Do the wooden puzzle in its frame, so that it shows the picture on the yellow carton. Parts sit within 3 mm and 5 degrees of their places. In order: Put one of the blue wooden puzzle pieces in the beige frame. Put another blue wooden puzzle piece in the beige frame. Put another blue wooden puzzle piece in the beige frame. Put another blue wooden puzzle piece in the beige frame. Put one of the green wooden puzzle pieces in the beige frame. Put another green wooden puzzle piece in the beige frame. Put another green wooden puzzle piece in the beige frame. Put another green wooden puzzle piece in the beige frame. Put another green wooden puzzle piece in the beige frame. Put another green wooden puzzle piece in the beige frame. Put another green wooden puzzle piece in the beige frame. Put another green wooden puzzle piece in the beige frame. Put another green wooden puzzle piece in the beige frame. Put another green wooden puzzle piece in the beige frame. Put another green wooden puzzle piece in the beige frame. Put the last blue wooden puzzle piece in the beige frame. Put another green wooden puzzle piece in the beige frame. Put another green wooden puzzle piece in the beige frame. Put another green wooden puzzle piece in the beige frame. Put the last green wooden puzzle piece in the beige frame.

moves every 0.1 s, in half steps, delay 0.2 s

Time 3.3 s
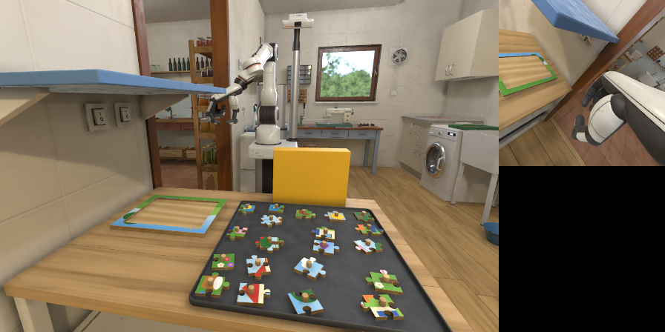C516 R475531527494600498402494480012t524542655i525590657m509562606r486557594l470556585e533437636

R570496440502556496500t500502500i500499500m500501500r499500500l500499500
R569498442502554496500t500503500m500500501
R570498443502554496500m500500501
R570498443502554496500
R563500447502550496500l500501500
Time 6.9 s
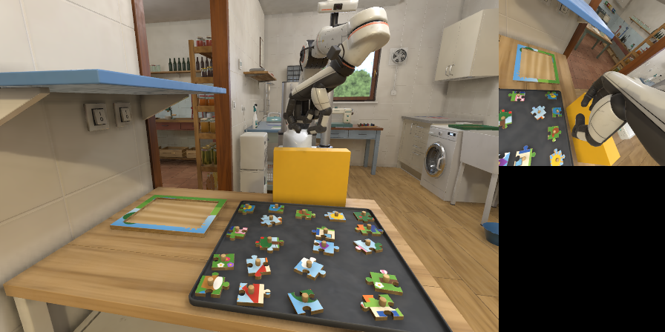C516 R544529428496600504433495574009t524545655i525589657m509562605r485557594l470556585e567460511

B526519499
B519514499
B511508500
hold
hold
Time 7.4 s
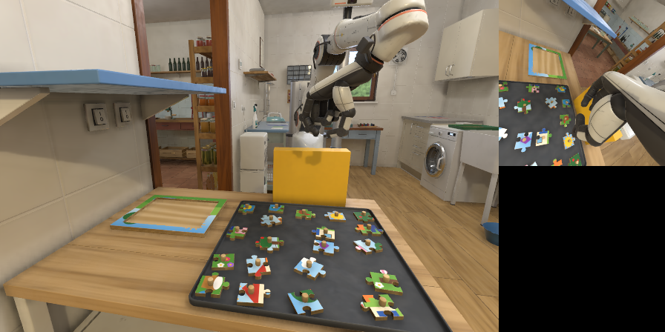C516 R551528411496600504434495575009t524545655i525589657m509562605r485557594l470556585e576460492

hold
hold
hold
hold
hold
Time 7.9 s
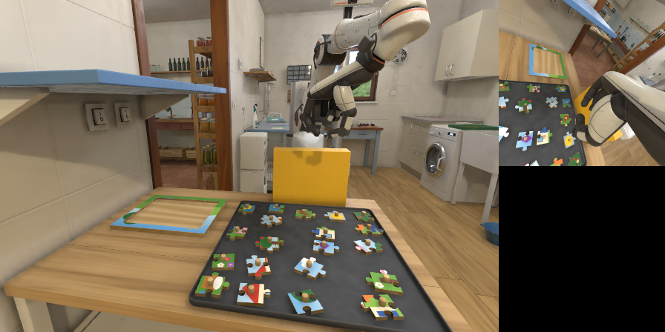C516 R551528411496600504434495575009t524545655i525589657m509562605r485557594l470556585e577460491

R500502503
R500512503e500514500
R499528501e500532500
R497542503e499542499
R497550503e500542500
R498544504e500540500
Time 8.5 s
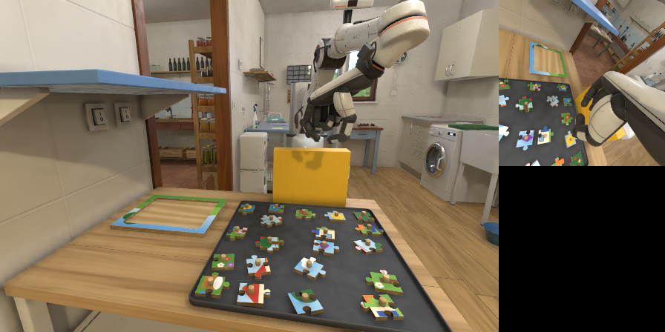C516 R551533411496600504434495575009t524545655i525589657m509562605r485557594l470556585e577463491

R500540503e500542500
R500538503e500542500
R500536503e500542500
R500528503e500542500
Re500526500
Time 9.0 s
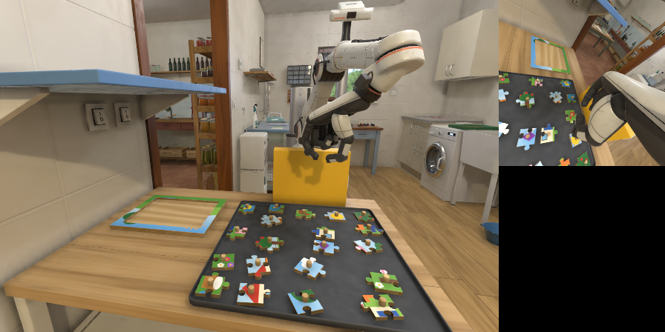C516 R551546411496600504434495575009t524545655i525589657m509562605r485557594l470556585e577474491

hold
hold
hold
hold
R514510506500510500500
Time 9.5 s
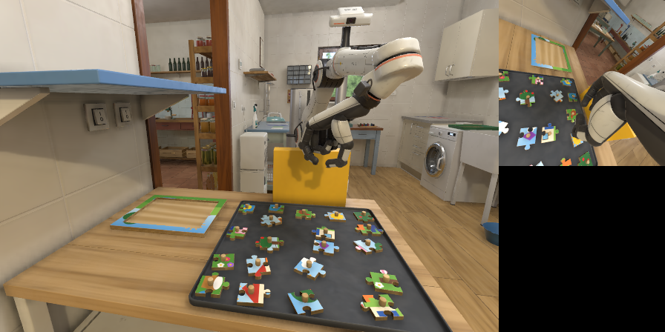C516 R551548411496600504434495575009t524545655i525589657m509562605r485557594l470556585e577480491

R532522511500522500500
R550538513500534500500
R563550518500544500500
R566558518501546499500
R564562519500546497500
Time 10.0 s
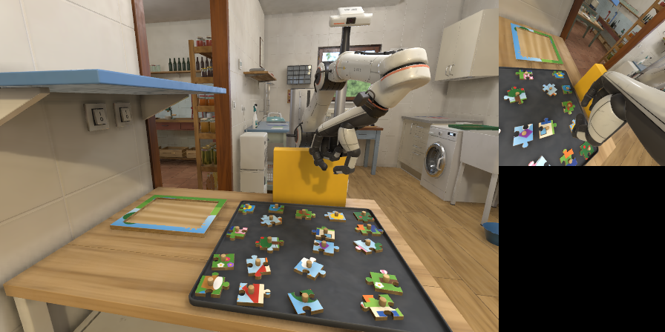C516 R560555413497600504450495586009t524545655i525589657m509562605r485557594l470556585e578482488

R563564518500544497500
R559562519500542497500
R550556516500536497500
R536544513499526496500
R527532508499520496500
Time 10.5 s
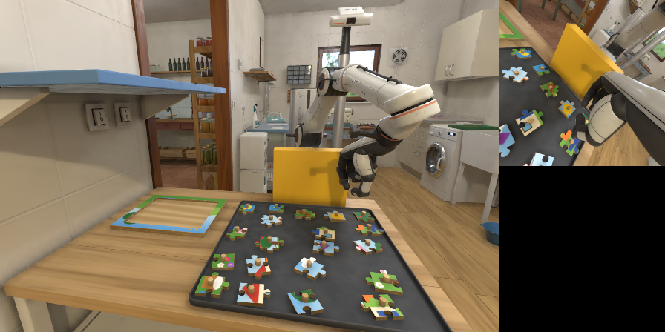C516 R577572418498600505489494599009t524545655i525589657m509562605r485557594l470556585e580487483

R517520506499514496500
R507510504
hold
hold
R499498501500500500500
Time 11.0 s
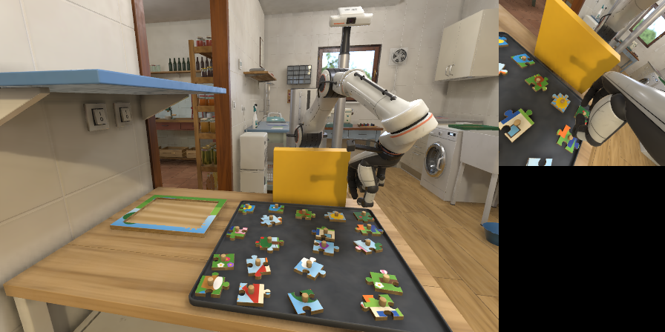C516 R583579419500600505503495600009t524545655i525589657m509562605r485557594l470556585e580489482

hold
hold
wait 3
R515498510500510500500
R532500520500520500500
R550512527499530499500
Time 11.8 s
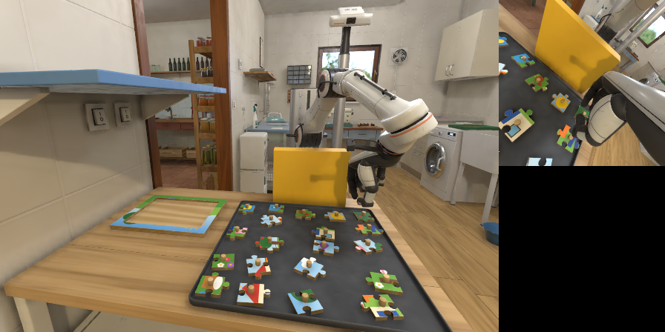C516 R583579419500600505503495600009t524545655i525589657m509562605r485557594l470556585e580489482

R560524532499538499500
R553532527499534499500
R536532518500522497500
R517530512500512497500
R503524506
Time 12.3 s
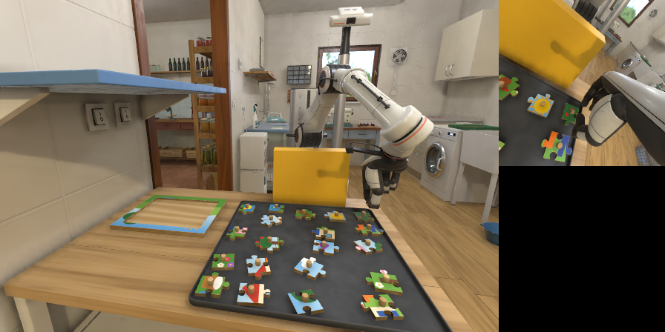C516 R596584425500600505530495595009t524545655i525589657m509562605r485557594l470556585e581485486

R500512503
hold
hold
hold
hold
hold
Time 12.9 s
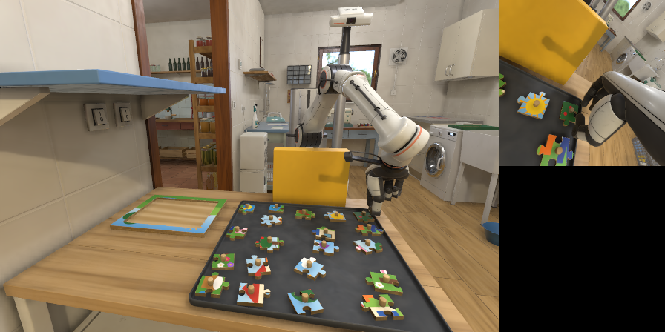C516 R598589427501600505535495594009t524545655i525589657m509562605r485557594l470556585e581485485

hold
R497500503
R493504504
R490506507
R490506507
R491504505
R491504505
R490504504
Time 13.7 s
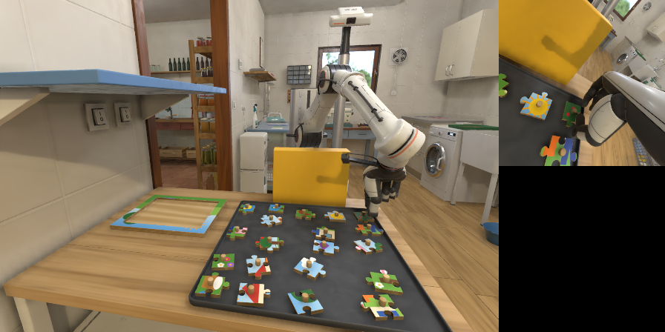C516 R597591427502600505535495594009t524545655i525589657m509562605r485557594l470556585e581485485

R490506504
R490506507
R490506507
R491504505
R494506503
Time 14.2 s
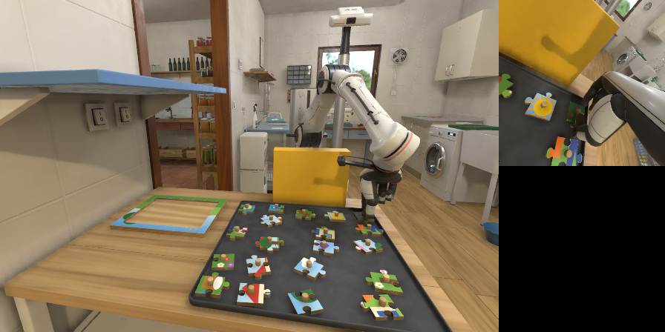C516 R594592428502600505535495594009t524545655i525589657m509562605r485557594l470556585e580485485

R499506501
R499506501
R499506501
R500504503
R499498501
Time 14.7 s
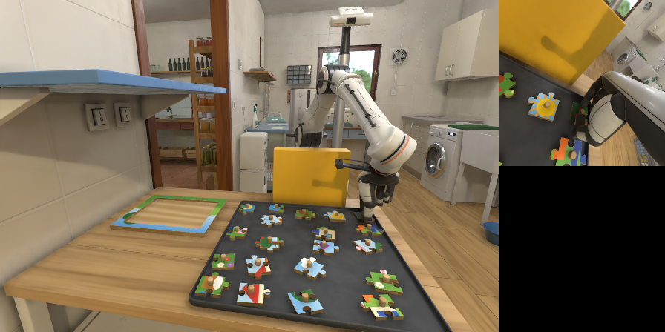C516 R593594429502600505535495594009t524545655i525589657m509562605r485557594l470556585e579486485

hold
hold
R500498503i500500499
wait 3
R499498501499502499500t500505500i500496500
R499496501
R500496503i500496500
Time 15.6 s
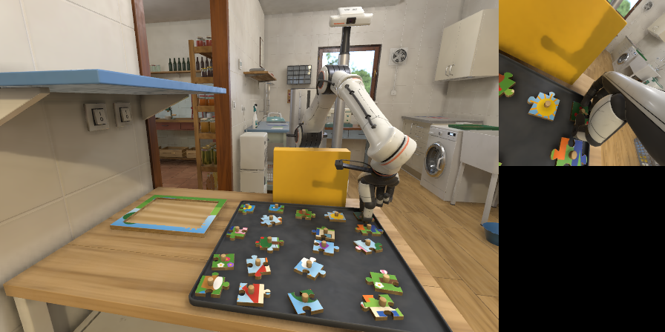C516 R593595428502600505535495594009t524545654i525589656m509562605r485557594l470556585e579486485

Rt500502500i501495500
Rt500502500
R499498501t500503500i501495500
Rt500503500i500495500
Rt500499500i500499500
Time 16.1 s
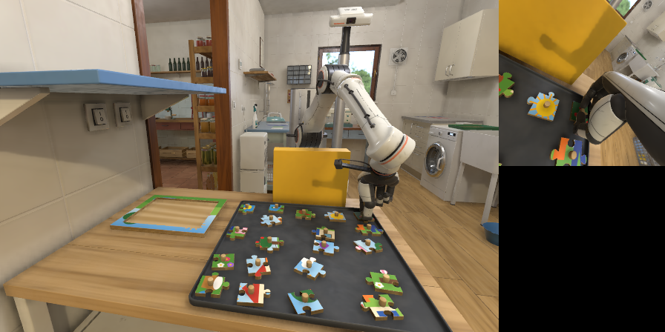C516 R594595428502600504535495593000t524550655i526582657m509561605r485557594l470556585e579485485

Rt500501499i500498499m500500499r500501499l500500499
Rt501504497i501496497m500500496r500500496l500500496
R500494503t501507496i501494496m500500495l501500496
R500474503t501506497m500500495r500500496l501501496
R491456503t501506498i501494498m500500495r500500496l501501496
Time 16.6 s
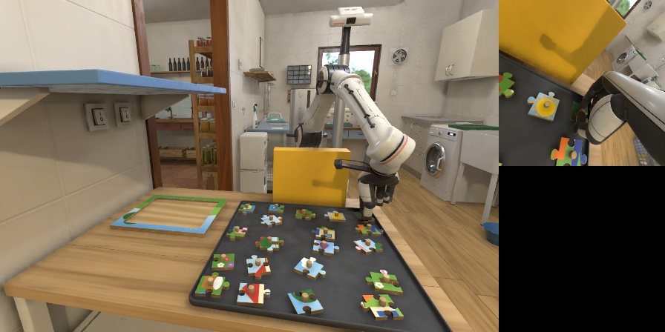C516 R594595428502600504535495593000t525552654i526580656m509562602r486557592l469556582e579485485

R459454503m500500496r500501496
R423462503500498500500m500500496r500501496l501501497
R401476502501496499500t501507498i501494497m500500496r500501496l500501497
R394488503501494501500m500500496r500501496l500501497
R389496504501492501500m500500496r500501496l500501497
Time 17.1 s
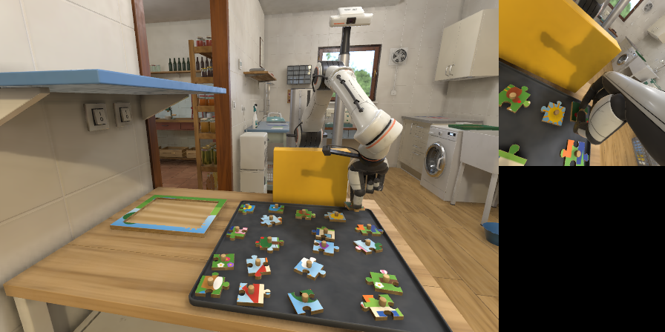C516 R583585428503600504534496594000t525552654i526579656m509562595r486557585l470557577e576482488

R389496504501490501500
R388496503500488503500m500502498r500502498l500501498
R391498503501488504500
R392498505503486503500
R388498503500484503500m500501499r499502499
